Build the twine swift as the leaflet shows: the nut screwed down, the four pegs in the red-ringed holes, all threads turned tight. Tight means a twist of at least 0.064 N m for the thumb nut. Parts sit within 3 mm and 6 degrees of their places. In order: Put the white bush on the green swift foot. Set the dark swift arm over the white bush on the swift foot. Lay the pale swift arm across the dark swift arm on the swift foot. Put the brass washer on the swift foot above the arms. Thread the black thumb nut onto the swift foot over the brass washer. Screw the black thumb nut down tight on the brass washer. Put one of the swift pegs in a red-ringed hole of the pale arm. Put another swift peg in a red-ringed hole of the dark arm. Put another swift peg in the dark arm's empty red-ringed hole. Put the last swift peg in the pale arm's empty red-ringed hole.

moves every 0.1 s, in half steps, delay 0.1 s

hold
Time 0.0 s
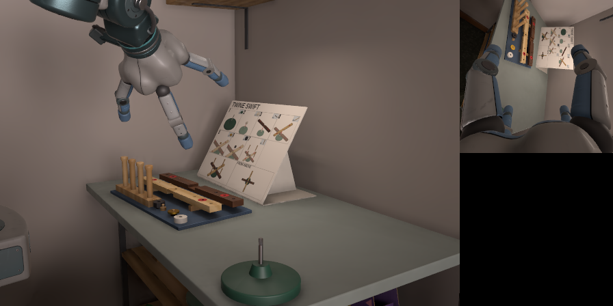C510 R475508444516553583594467503160t500407658i593500658m500593658r407500658e407461384

Ri503500499r497500499
Ri511500495r489500495
Ri518500490r482500490
Ri521500487r479500487
hold
Ri512500491r488500491
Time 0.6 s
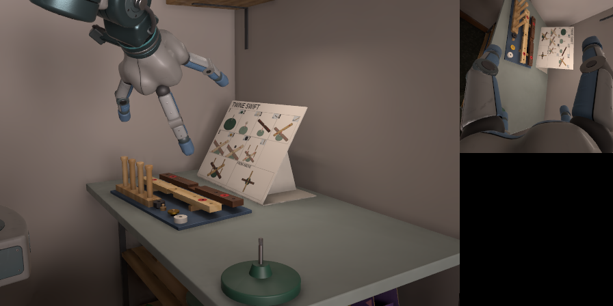C510 R475508444516553583595467503160t500407658i614500646m500593658r386500646e407461384

Ri509500493r491500493
hold
Rt500501500i504500496m500499500r496500496
R499512513494500499500t500512500m500488500
R498530533484500500500i501500499r499500499
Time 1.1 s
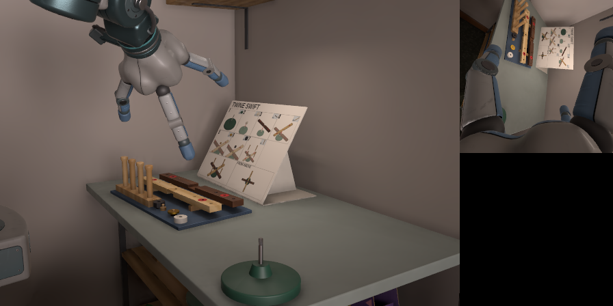C510 R475509444516555582594467503160t500411658i623500638m500590658r377500638e406461385

R495550557473500499500t500511499m500489499
R495566570464500498500t500511499m500490499
R493574578460498498500t500512500m500489500
R493574581460500498500t500512500m500488500
R494574579458500497500t500513500m500488500
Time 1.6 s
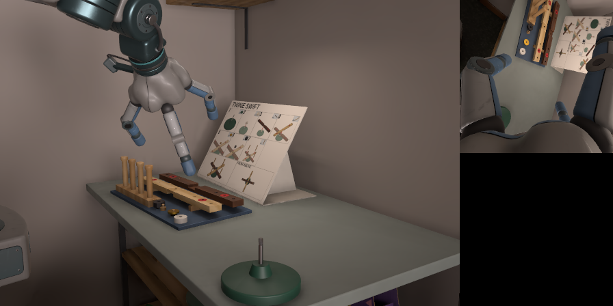C510 R474527463515577562594469514122t500431657i624500638m500572658r376500638e405459394

R493574578458500497500t500512500m500488500
R493576581458500497500t500512500m500488500
R492576583458500497500t500512500m500488500
R493574581460500503500t500512500m500488500
R495570578461500508500t500512500m500488500
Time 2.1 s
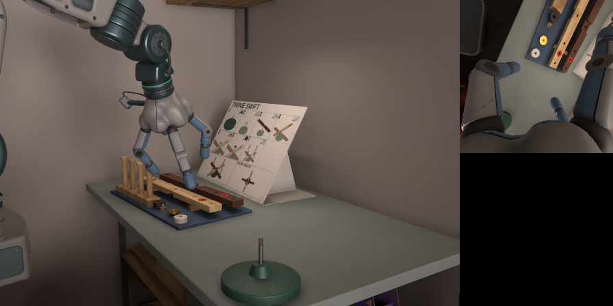C510 R473546481515593533594475525088t500448657i624500638m500556658r376500638e415460406

R497568571462500515500t500512500m500488500e573536623
R496566569461500520500t500512500m500488500e572548630
R497566554470500517500t500511500m500488500e558548608
R498568536482500511500t500505500m500488500
R498556515493500505500t500503500m500494500
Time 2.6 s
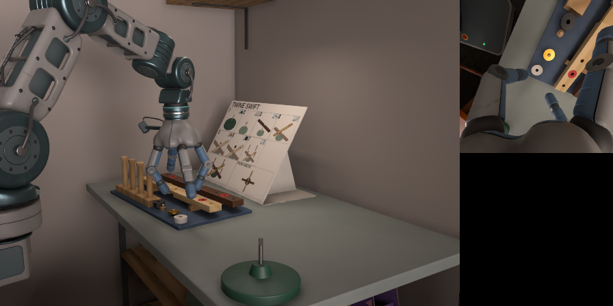C510 R471564497501600502595499530052t500467658i624500638m500538658r376500638e434470438

R499540506m500499500
R501524503t500509497i497500503m500489496r503500503
Rt500501499i500500501m500497499r500500501
Rt500506498i497500503m500488496r503500503
Rt500496502i501500499m500503502r499500499
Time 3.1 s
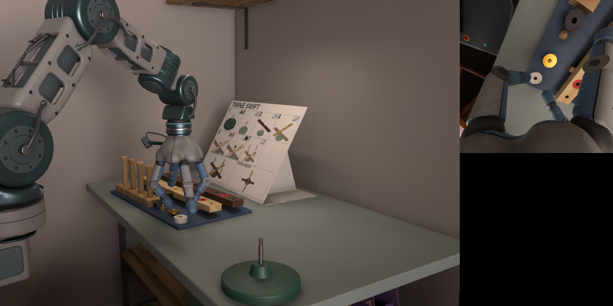C510 R471572498500600500596500530037t500472656i623500639m500528656r377500639e437474444

Rm500504502
Ri502500498r498500498
hold
hold
R499520497
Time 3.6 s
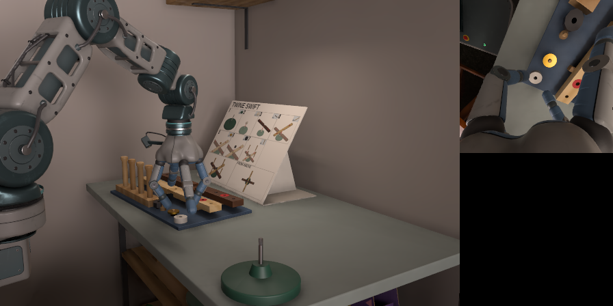C510 R471572498500600500595500530043t500469658i624500638m500531658r376500638e437474444

R498540495498500499500
R499542497
R500532500t500507500m500494500
R500520500t500513500m500488500
R500510500t500507500m500493500
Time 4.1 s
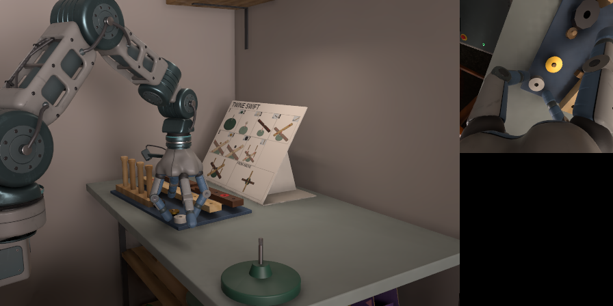C510 R471581498500600499596500530032t500475658i624500638m500526658r376500638e439476447

Rt500505498i499500501m500491497r501500501
Rt500511494i496500503m500483491r504500503
Rt500517491i493500506m500475486r507500506
Ri493500506r507500506
R500496500i493500505r507500505
